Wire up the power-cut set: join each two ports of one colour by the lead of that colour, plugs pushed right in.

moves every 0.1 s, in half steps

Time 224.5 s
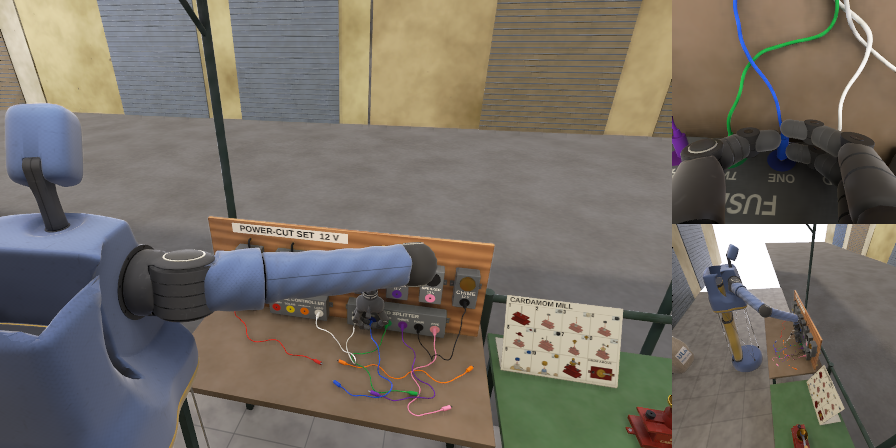C527 R536784580503599513403500524002t500485659i515505661m485513661e551641477

hold
hold
Ri500493496
R497496499
hold
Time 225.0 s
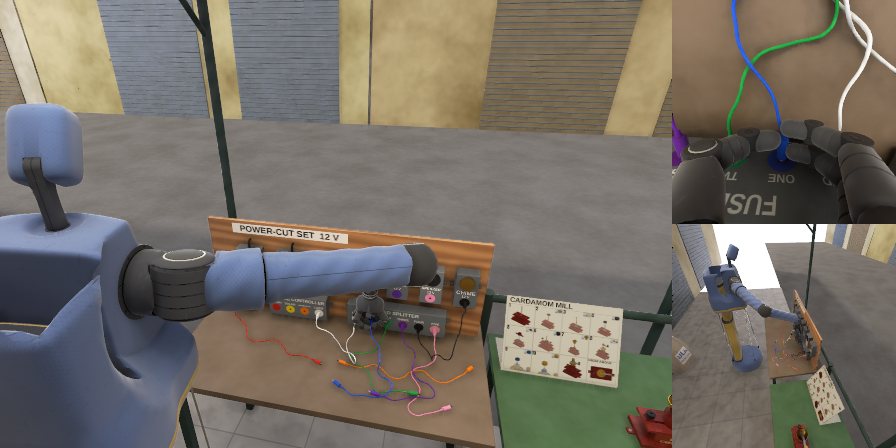C527 R536783579503599513403500524002t500485659i515505660m485513661e551641476

hold
Rt500512493i500492495m500490495
Rt500515491i500489493m500487493
R500496500
R501496502
R500496504t500516489i500488492m500485492
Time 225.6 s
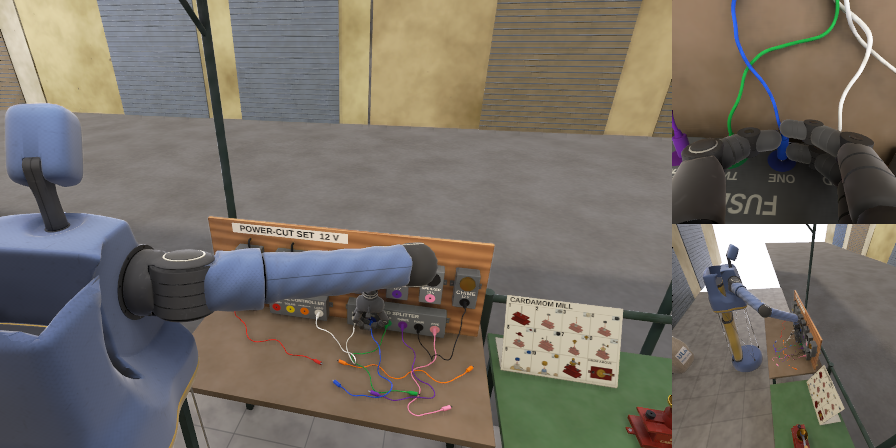C527 R536783579503599513403500523001t500485659i515505660m485514661e551641477

R501496508
R503496512
R501496514
R502496516
R502496516
